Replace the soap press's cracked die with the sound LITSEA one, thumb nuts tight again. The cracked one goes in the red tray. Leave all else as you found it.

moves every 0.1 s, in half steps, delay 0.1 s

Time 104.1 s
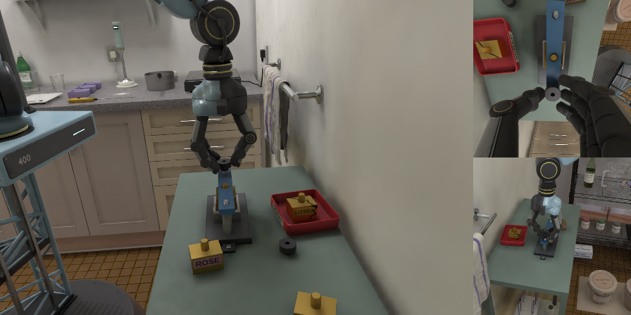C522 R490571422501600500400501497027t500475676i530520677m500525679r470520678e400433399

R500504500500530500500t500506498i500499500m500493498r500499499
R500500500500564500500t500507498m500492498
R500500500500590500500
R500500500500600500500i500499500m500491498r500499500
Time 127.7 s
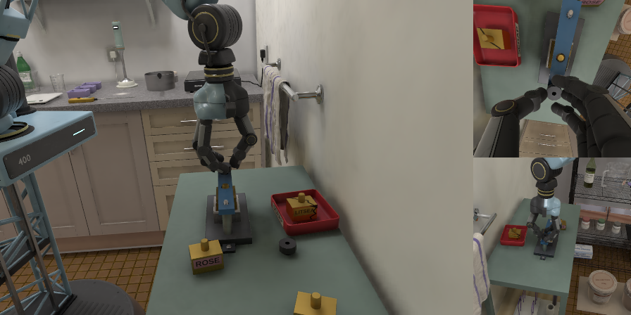C522 R491572423500600500402501482025t500479675i530508674m500527679r470509675e411426456

R496502498501526502500
R496504498501536502500
R497504499500532500500
R497502499498522501500
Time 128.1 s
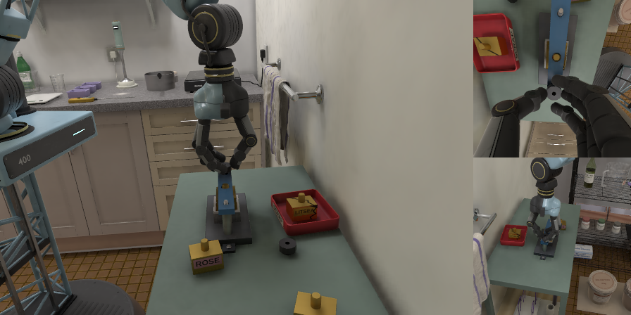C522 R491573423500600501400500497025t500479675i530508674m500527679r470509675e412426458

R497502499498512501500t500516494i500501500r500501500
hold
Rt500515495i500501501m500480494
hold
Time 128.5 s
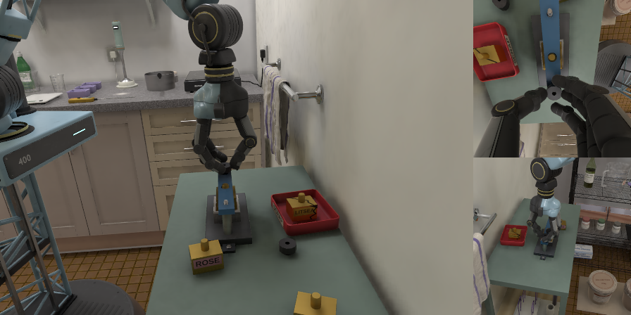C522 R491572423500600500400500506025t500479676i530508674m500527679r470509675e412426459

Rt500515494
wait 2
R497504499501508502500t500514495r500501501
R496504498501514502500
R496504498500526500500
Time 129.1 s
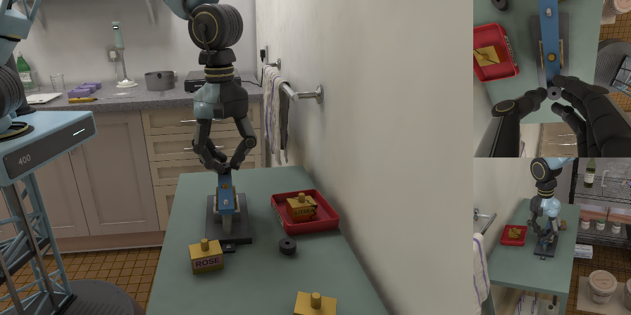C522 R491572423500600500400500509025t500479676i530509675m500527679r470510675e412427459

R496504498500534500500
R497504499500532500500t500513495i500501500m500481494e506506520
R496504498501522502500
R497504499500512500500e505506516
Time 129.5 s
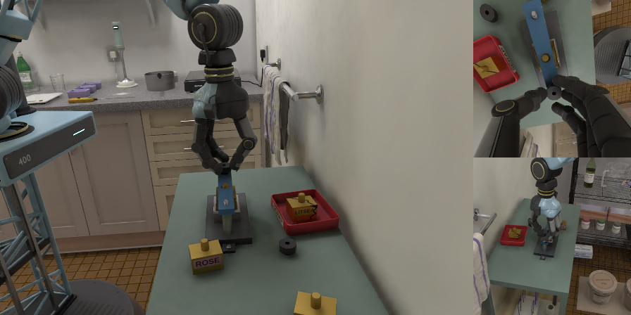C522 R491572423500600500403500525025t500479676i530509675m500527679r470510676e412427461

R496504498
hold
Rt500515495m500480494
hold
hold
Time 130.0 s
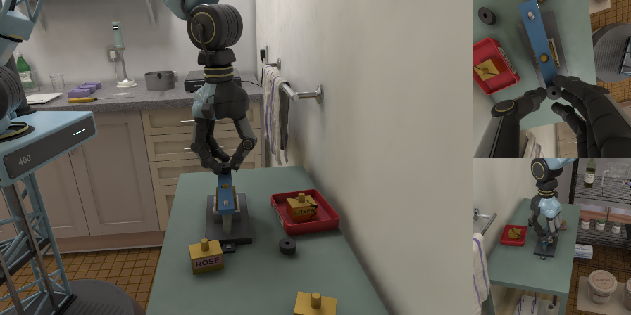C522 R490572423501600500404501528026t500478676i530510675m500527679r470510676e413427463

Rt500508498m500490498
Rt500500499m500499500e507506512
Rt500499500i500501500m500501500r500501500
Re509508518
Rt500499500i500502500m500501500r500502500
R498502497500500500500i500502500m500501500r500502500
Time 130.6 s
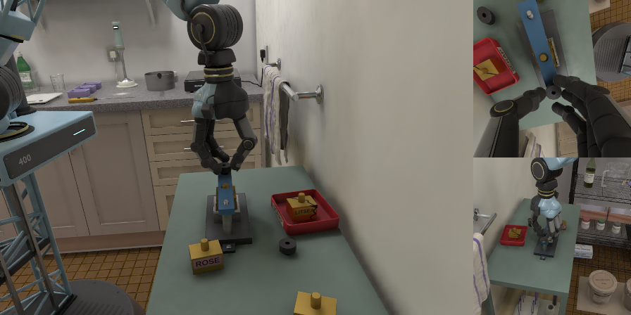C522 R490573423501600500404500528029t500476676i530510675m500529679r470511676e413428466

Rt500495500i500506501m500505500r500506501
Rt500491500i500515502m500507499r500514502
R498502497499498503500t500486500i500518502m500508499r500518502
R499498498t500491500i500515502m500505499
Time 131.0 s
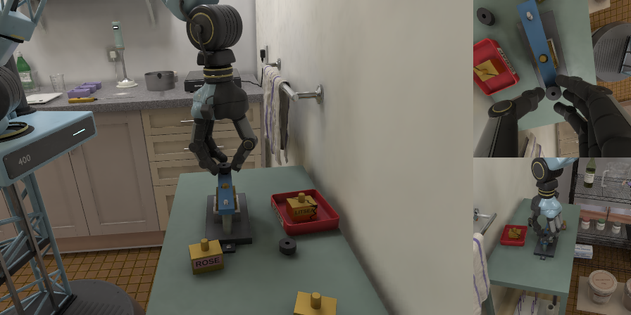C522 R490573422501600500404500528036t500473676i530517676m500532679r470517676e414428466

R502482496500494500500t500496500i500509501m500501500r500509501
R507464489502486499500m500498500
R518456469500458500500t500501500
R532462449500428500500m500497500
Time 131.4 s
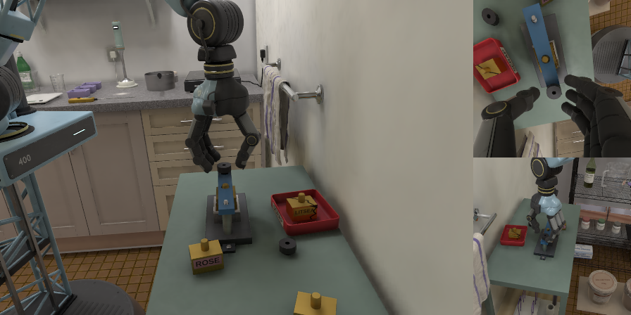C522 R491568421500600501402500521048t500464676i530532678m500536679r470532678e412427464

R538476440500412500500
R537490439502412499500
R536500441500412500500
R538502440500412500500m500499500
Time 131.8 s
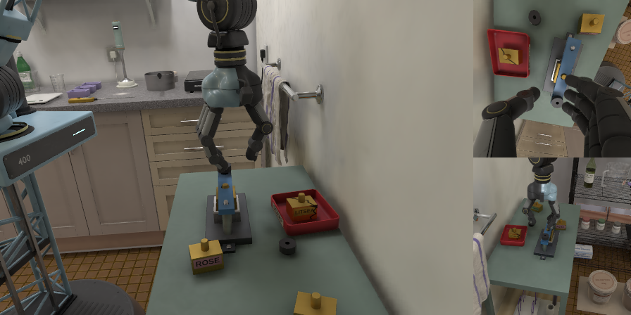C522 R497564411500600500405500470045t500465676i530532678m500533678r470532678e414428456

R538500440499410498500
R537498439501410497500
R537500439502410499500
R537502439502410499500
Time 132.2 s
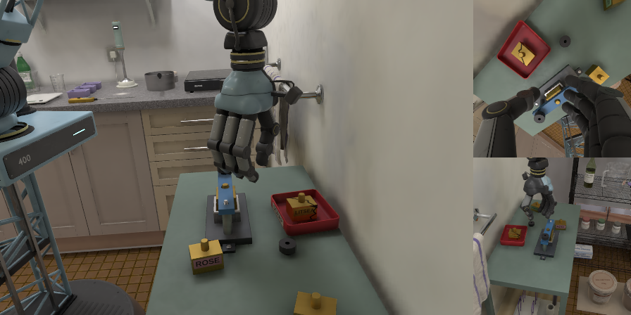C522 R505564399500600500441500419044t500465676i530532678m500533678r470532678e420432444

R538514440502410499500
R536524441499410498500
R535548440499412498500
R536582441501412497500
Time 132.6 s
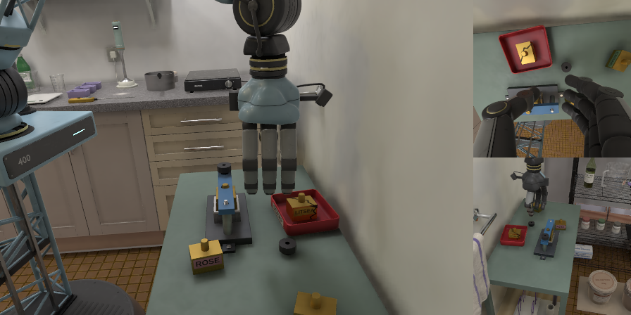C522 R512566386499600500500500400044t500465676i530532678m500533678r470532678e425437432

R530598450502426499500
R518582469500456500500
R506544491499484498500
R500516500
